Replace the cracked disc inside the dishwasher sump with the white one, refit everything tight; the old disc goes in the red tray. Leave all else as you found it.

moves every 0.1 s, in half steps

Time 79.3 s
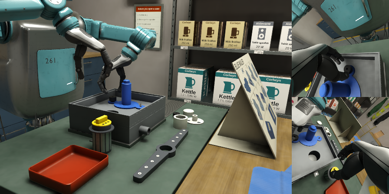C515 R463534436500600499600500504049t515515625i524579625m506579625e383496389 L472558485500600500596500529037t515479624i524427626m506427626e502510559

L500542500
L500526500
L500512500
hold
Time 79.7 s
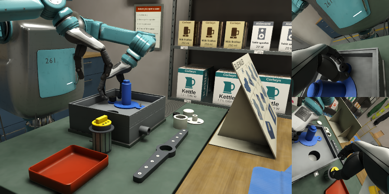C515 R463534436500600499600500504049t515515625i524579625m506579625e383496389 L472563485500600500596500529037t515479624i524427626m506427626e501514559

hold
L500502500t500498500i500504500m500503500
Lt500495500i500506500m500505500
Li500506500m500506500
Lt500496500i500507500m500506500
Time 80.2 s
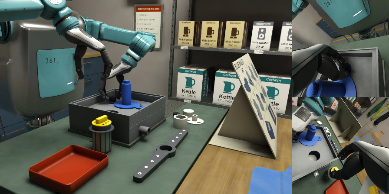C515 R463534436500600500600500504049t515515625i524579625m506579625e383496389 L472563485500600500596500530027t515475624i524433626m506433626e501514559

Lt500496500i500507500m500506500
Li500507499m500506499
Lt500501500i500502499m500506499
Lt500491498i499506498m500504498
Lt501481495i498510497m500507497
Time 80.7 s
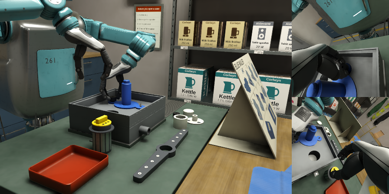C515 R463534436500600500600500504049t515515625i524579625m506579625e383496389 L471563485500600500596500530021t515473624i524438625m506437625e501514559

L501500501500494500500t502473491i497514496m499511495
L501500501500460500500t502482495i498510497m499508497
L501500501500422500500t502484495e507486567
L503500500499402499500
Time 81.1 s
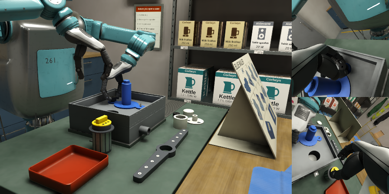C515 R463534436500600500600500504049t515515625i524579625m506579625e383496389 L472563485500600500579500561019t515472624i524438626m506437625e502513566

L503500500499400499500t503480494i498512496m500510496
L501500501500404500500t503478492i497514495m500511495
L500500500500408500500t503476492m500512495e494526534
L500502500500406500500e490554518
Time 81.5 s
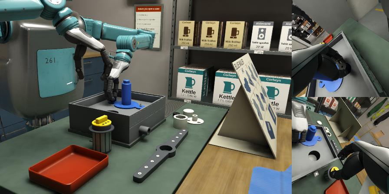C515 R463534436500600500600500504049t515515625i524579625m506579625e383496389 L472563485500600501524499597019t515472624i524438626m506437625e502512576

L501500501500402500500
L501500501499420499500t501488497i499507498m500506498
L500498500499458499500t500501500i500501500m500501500
Li500499500m500499500
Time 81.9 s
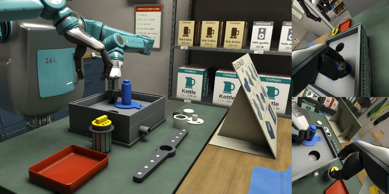C515 R463534436500600500600500504049t515515625i524579625m506579625e383496389 L472563485500600500479500598021t515473624i524437626m506436626e501519575

L500498500500498500500t500501500i500498500m500499500
L500500500500520500500t500501500i500498500m500498500
L500502500501558501500t500502500i500498500m500498500
L501502501503588500500t501508499i499491499m500491499
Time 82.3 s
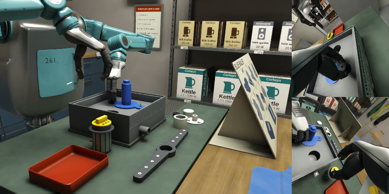C515 R463534436500600499600500504049t515515625i524579625m506579625e383496389 L472563485500600501505499600026t515475624i524434626m506433626e501517576

L500498500500596500500t501506500m500490499
L499494493497576500500t500503500i500495499m500495499
L493492484499540501500i500499500m500499500
L490492484m500501500
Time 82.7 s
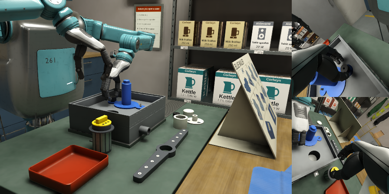C515 R463534436500600499600500504049t515515625i524579625m506579625e383496389 L471562483500600500547500588039t515481624i524427625m506426625e502514574

L493496493500502500500t500499500
L497498497
Lt501495500
hold
L497500500t501494499
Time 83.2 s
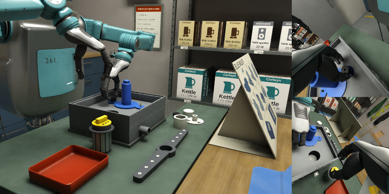C515 R463534436500600499600500504049t515515625i524579625m506579625e383496389 L471562483500600500547500588041t515483625i524427625m506427625e502514572

L486500500t500493499
L475500497t500493499
L470500490t501492499
L473502479t502489499
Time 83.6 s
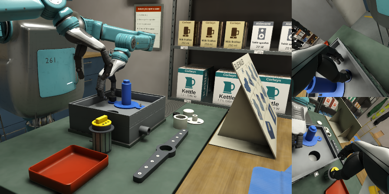C515 R463534436500600499600500504049t515515625i524579625m506579625e383496389 L466562482500600500547500588042t516485625i524427625m506427625e502514571

L486502469t501488499
L500502466t498488499
L517502472t495492499
L527502482t493496499
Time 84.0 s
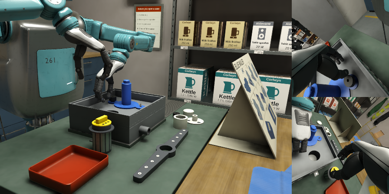C515 R463534436500600500600500504049t515515625i524579625m506579625e383496389 L467562476500600500547500588030t516472624i524427625m506427625e502515565

L530500496t496501500
L528500509t498505500
L523500520t500508501
L514500528t500511501
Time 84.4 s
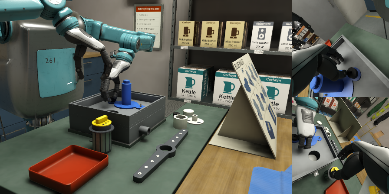C515 R463534436500600500600500504049t515515625i524579625m506579625e383496389 L472562478500600500547500588029t512471623i524427625m506427625e502515567

L498500533t502511502e501492530
L484502530t503511502
L473504521t505508501
L467504510t507504501
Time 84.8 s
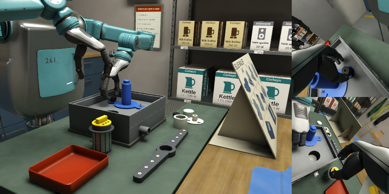C515 R463534436500600500600500504049t515515625i524579625m506579625e383496389 L470561483500600500547500588042t512484624i524427625m506427625e502513572

L469504494
L475502483t504497500
L486500474t502494500
L499500470t499492500
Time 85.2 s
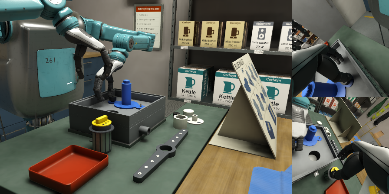C515 R463534436500600499600500504049t515515625i524579625m506579625e383496389 L465562480500600500547500588045t521487625i524427625m506427625e502514568

L514500472t497491499
L527500479t494492499
L535500490t490493499
L538500502t488499500
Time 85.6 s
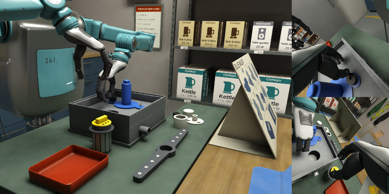C515 R463534436500600500600500504049t515515625i524579625m506579625e383496389 L469562476500600500547500588028t520470623i524427625m506427625e502514565

L528500520t489505500
L518500530t491510501
L503500534t495511502
L490502530t500511502
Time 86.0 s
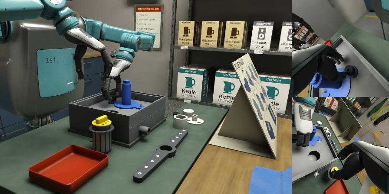C515 R463534436500600500600500504049t515515625i524579625m506579625e383496389 L472561481500600500547500588034t507476623i524427625m506427625e502514570

L489502520t503509502
L493502510t506506501
Lt507502501
Lt505500500
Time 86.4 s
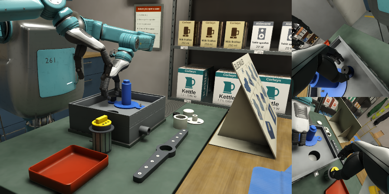C515 R463534436500600500600500504049t515515625i524579625m506579625e383496389 L471562483500600500547500588042t513484625i524427625m506427625e502514572

L500500500t504498500
Lt503497500
Lt502496499
L492500500t502495499
L480500500
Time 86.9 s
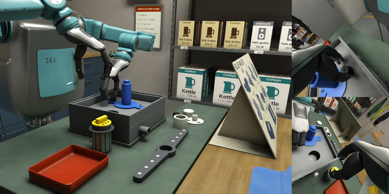C515 R463534436500600499600500504049t515515625i524579625m506579625e383496389 L470562483500600500547500588041t516483624i524427625m506427625e502514572

L473500496t501494500e503494489
L472500486t501493500
L482500476t500492499
L492500469t499491499
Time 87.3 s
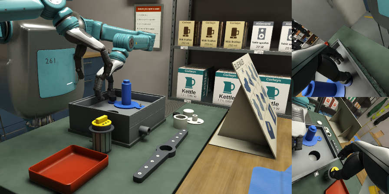C515 R463534436500600499600500504049t515515625i524579625m506579625e383496389 L465562480500600500547500588038t520480624i524427625m506427625e502514569

L507498470t497492499
L520498475t494494499
L530500482t492497499
L533500496t492502500
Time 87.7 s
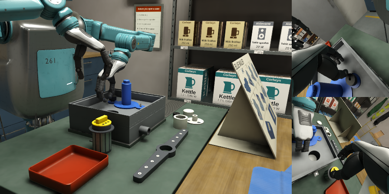C515 R463534436500600500600500504049t515515625i524579625m506579625e383496389 L468561476500600500547500588029t516472623i524427625m506427625e502514565

L528500509t495504501
L524500521t497507501
L511500528t499508501
L498500530t501508501
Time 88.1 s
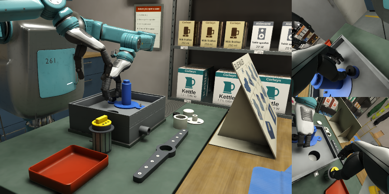C515 R463534436500600500600500504049t515515625i524579625m506579625e383496389 L472561480500600500547500588033t510475623i524427625m506427625e502514569

L486500525t503508501
L474502520t505506501
L470502510t507503501
L469502497t507500501
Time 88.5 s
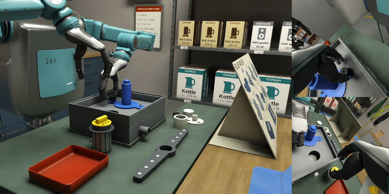C515 R463534436500600500600500504049t515515625i524579625m506579625e383496389 L468561483500600500547500588044t513486625i524427625m506427625e502514572

L475496489t506497501
L486488491t504494500
L503484500t502492500
L520486511t500493499
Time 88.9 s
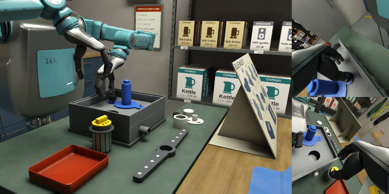C515 R463534436500600500600500504049t515515625i524579625m506579625e383496389 L467559482500600500547500588038t518481625i524427625m506427625e502513570

L530496519t498497499
L528508517
L520518511t498501500e499502516
L510522504e499502507
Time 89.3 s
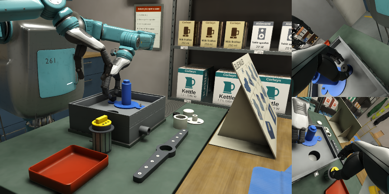C515 R463534436500600500600500504049t515515625i524579625m506579625e383496389 L472561485500600500547500588037t516479624i524427625m506427625e502513575

L503518500500522500500
L500510500500560500500
L500504500500590500500
L499500499500604500500
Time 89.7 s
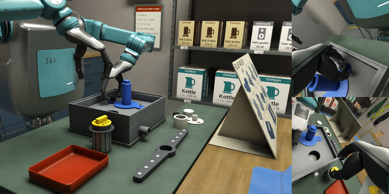C515 R463534436500600499600500504049t515515625i524579625m506579625e383496389 L472563485500600500581500559037t516479624i524427625m506427625e502515569

L499498499500592500500t500495500i500504500m500504500
L499500499500554500500
Lt500495500i500504500m500504500
Lt499496500i500504500m500504500
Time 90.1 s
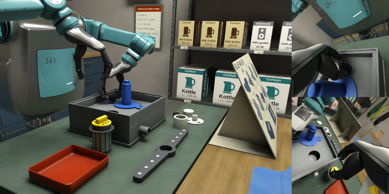C515 R463534436500600499600500504049t515515625i524579625m506579625e383496389 L472563485500600500596500529028t516474624i524432625m506431625e501516559

Lt499496500i500504500m500504500
Lt500501500i500504500m500504500
L500500500500484500500t500501500i500504500m500504500
L500500500500446500500i501500500m500504500
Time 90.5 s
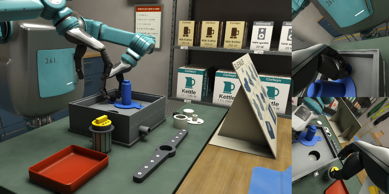C515 R463534436500600500600500504049t515515625i524579625m506579625e383496389 L471563485500600500593500537024t515475625i524436625m506436625e501516560

L503502500500414500500i500499500m500505500e507488572
L501502501499398499500t501495499i499502499m500501499
L501500501499396499500t501490498i499505499m500503498
L500498500499400501500t501486496i499508498m500506497e496510547
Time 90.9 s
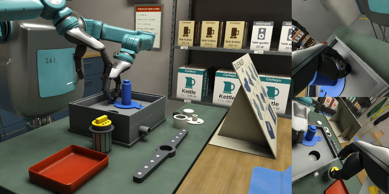C515 R463534436500600500600500504049t515515625i524579625m506579625e383496389 L472563485501600501547499588021t515472624i524436625m506436625e502513574

L500498500499404501500e487546527
L500500500500402500500
L500498500499406499500t502488497
L500494500497440500500
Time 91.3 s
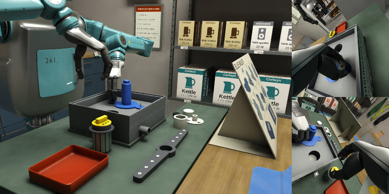C515 R463534436500600500600500504049t515515625i524579625m506579625e383496389 L472563485500600500484500599020t515472624i524436625m507436625e500521576

L501492499499476501500
hold
hold
L500498500
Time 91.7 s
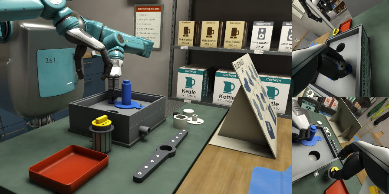C515 R463534436500600500600500504049t515515625i524579625m506579625e383496389 L472562485500600500479500598020t515472624i524436625m507436625e500522574

R501500501500498500500 L500486500
R503500506500494500500 L500470500
R507498513500488500500 L499448499
R513496524500484500500 L497432500
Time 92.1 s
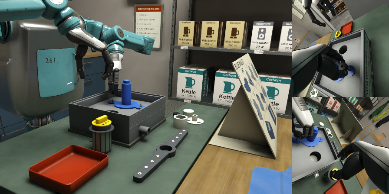C515 R464534437500600500600500508049t515515625i524579625m506579625e384496389 L472556485500600500479500598020t515472624i524436625m507436625e501519574

R520496537500482500500 L500424500
R524498547501484501500e544492510 L501424501
R528498554500484500500e551490514 L513428507500498500500
R529496555501484499500e555494519 L528438514500496500500
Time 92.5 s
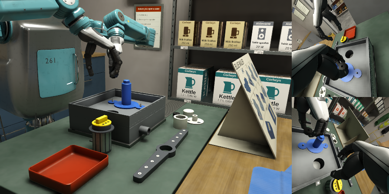C515 R469533447500600500598500522049t515515625i524579625m506579625e392494391 L473539486500600500478500598020t515472624i524436625m507436625e502510572

R531498557501486499500e554496520 L561470530500494500500
R531500557500486500500 L589502541500492500500
R531500557500486500500 L602524549
R529502558500486500500 L600536550500494500500
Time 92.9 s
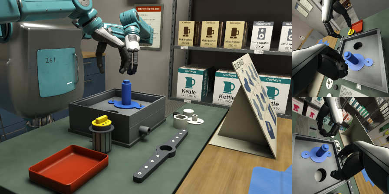C515 R476533459500600500595500531049t515515625i524579625m506579625e404494396 L491540495500600500474500597020t515472624i524436625m507436625e501509585

R529502555500486500500 L599542549
R529504555500486500500 L599544549501496499500
R529508555501484499500 L599546549501496499500
R528512554501482499500 L597548547500496500500
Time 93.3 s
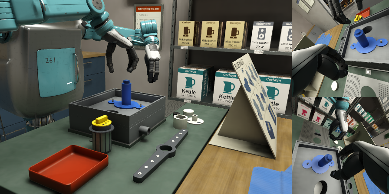C515 R482534471500600500591500542049t515515625i524579625m506579625e414494402 L511549505500600500471500596020t515472624i524436625m507436625e497512597

R525520548500482500500 L596548546499496499500
R520526540500482500500 L596550546499496499500
R513532524500486500500 L595552547500496500500
R506536509501490499500 L593556546501496499500
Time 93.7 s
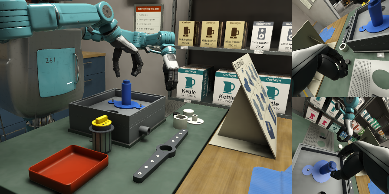C515 R485540478499600500586501552049t515515625i524579625m506579625e421497407 L531559514499600500469500595020t515472624i524436625m507436625e494515602

R501542501 L590556543501496499500
R500542500 L590558543501496499500e504514484
R500538500 L590562543499494499500e507516479
R500530500 L585564540499494499500
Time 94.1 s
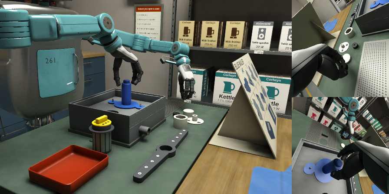C515 R486548478500600500585500553049t515515625i524579625m506579625e421502407 L550572523499600500465500594020t515472624i524436625m507436625e495519599

R499524499 L565560531501494499500
R499516499 L544550521501494499500
R500512500 L523538511
R500510500 L508526506
